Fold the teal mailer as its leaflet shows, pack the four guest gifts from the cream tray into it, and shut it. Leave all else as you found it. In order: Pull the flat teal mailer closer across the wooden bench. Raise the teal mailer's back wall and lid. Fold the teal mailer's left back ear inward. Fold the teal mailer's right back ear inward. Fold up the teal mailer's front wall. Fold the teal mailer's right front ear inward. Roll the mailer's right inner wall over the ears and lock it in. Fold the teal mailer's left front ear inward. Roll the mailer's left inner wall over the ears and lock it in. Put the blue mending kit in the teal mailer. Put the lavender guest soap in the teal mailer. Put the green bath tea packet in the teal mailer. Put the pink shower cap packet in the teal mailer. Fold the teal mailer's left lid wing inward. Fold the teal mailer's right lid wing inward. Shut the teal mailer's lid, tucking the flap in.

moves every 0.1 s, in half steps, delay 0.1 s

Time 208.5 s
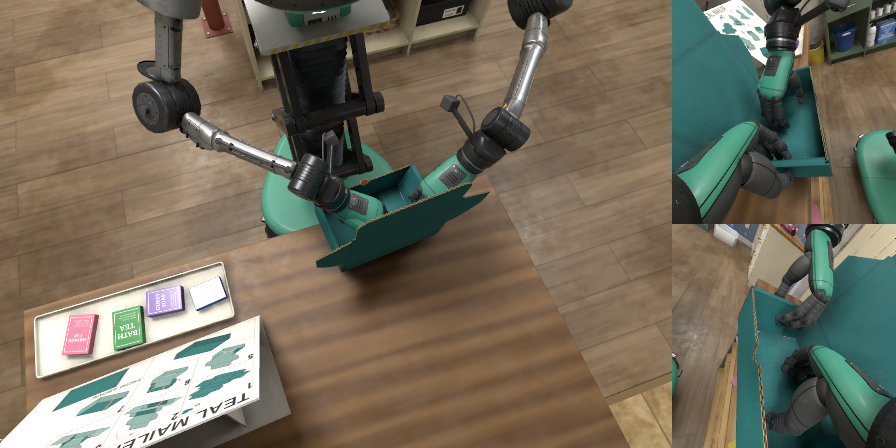C569 R516696329501600500598499480063t514507624i521585625m504586625r487586622l472588609e420654373 L548688342489598516570496572017t513468624i521440624m505431626r488425621l475424609e603638427

L497500499479518492500t500502500i500499500m500498500r500498500l499498500
L492500502475524494500t499500500i500501500m500500499r500499500l500499500
L489502501479526497500t500500499i500501500m500499500l500499500
L489506501484524499500t500501500i499498500m500497500r500497500l500497500
L490514498492522502500t501508500i499491500m500493500r500493500l499494500
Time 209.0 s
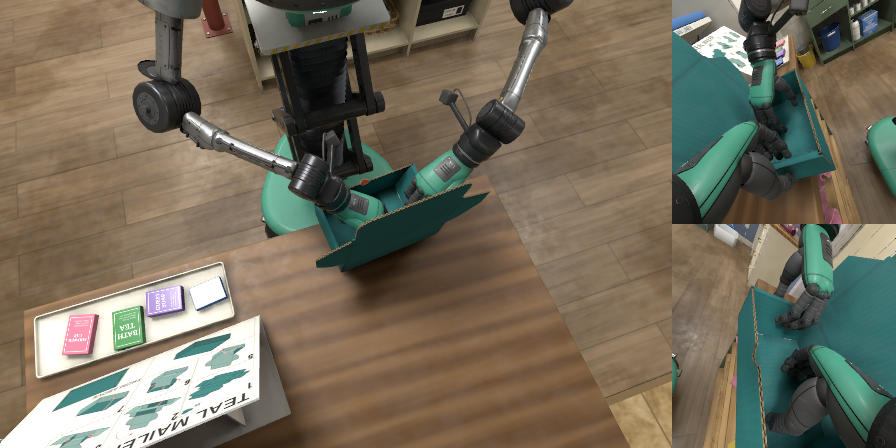C569 R516696329501600500598499480063t514507624i520584625m504585625r487586622l472588609e420654373 L547688342495600500580504559023t512472624i521438624m505430626r488424621l475423609e604638430

L489524496495520504500t502504500i500493500m500499500r500498500l498500500
L491532495498518505500t503509499i500488500m500496499r500495500l498497500
L494532496499516503500t503507499i501489500l498499500
L496526497501510502500t503505499i500489500r500498500l499500500
L498516496t501499500i500499501m499500500r500504500l499504500
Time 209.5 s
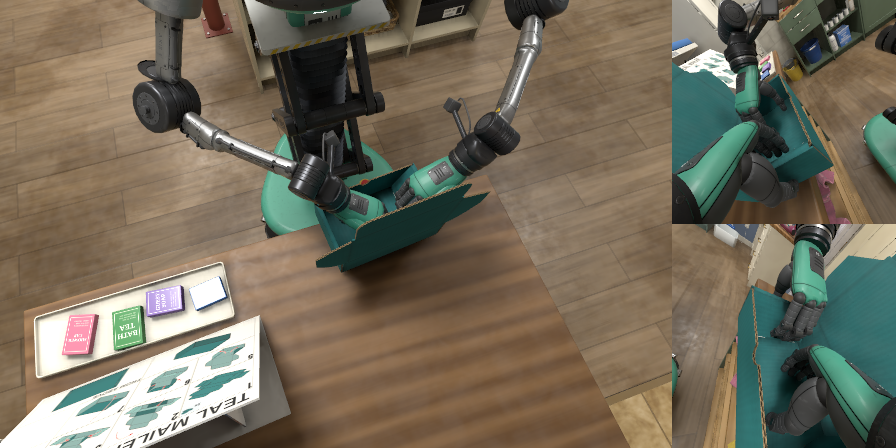C569 R516696329501600500598499480063t514507624i520584625m504585625r487586622l472588609e420654373 L545693342493600496589508544044t515483624i521424625m505424625r487417622l473418609e601640428

L502508499t500491500i500504501m499502500r500510500l500508500
L504504500501500497500i500506500r500510500
L506502499t500492500i500504500m500503500r500507500
L505502497503500496500t500493499i500504499m500504499r500504500
L505502497503500496500t501492499i500504500m500505499r500502500l500502500
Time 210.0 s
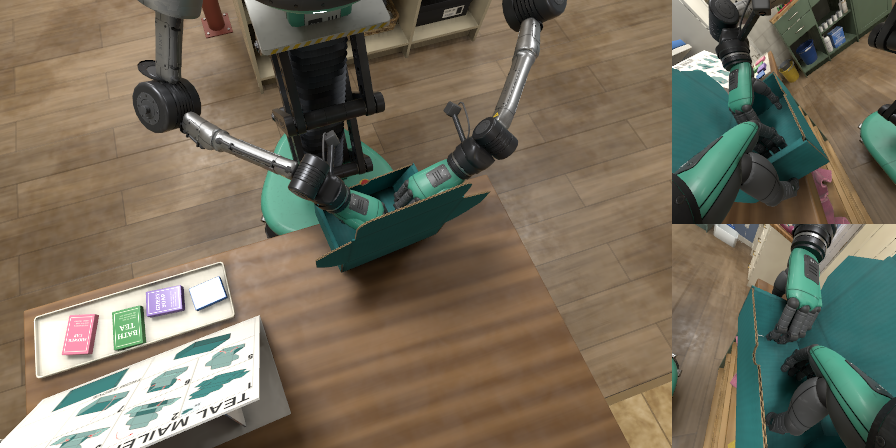C569 R516696329501600500598499480063t514507624i520584625m504585625r487586622l472588609e420654373 L545695342494600497590507543040t515479624i521425625m504424625r487426622l473426609e601640428

L506502499t500491498i500505499m500505499r500502499
L504500500501500497500t500490499i500505500r500503499l500502500
L504500500t500490498i500506499m501505499r500502500l500503500
L504498500t500490498i500506499m501505499
L504498500t501489497i500507498m500506499r500501500l500503500
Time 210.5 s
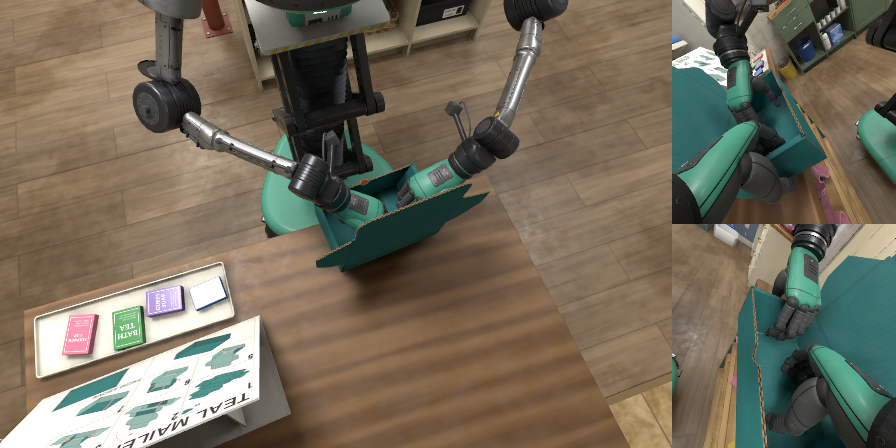C569 R516696329501600500598499480063t514507624i520584625m504585625r487586622l472588609e420654373 L547695343496600498590505543028t516473623i521430625m504429624r487429621l473428609e601640428

L504496498t501489497i500506499r500502500l500503500
L504496498501500497500t501488497i500507499m500506499
L504496500t501487497i500508499m500507499
L504496500t501486496i500510498m500508498r500503499l500502500
L504494500502500499500t501485495i499512497m500510497
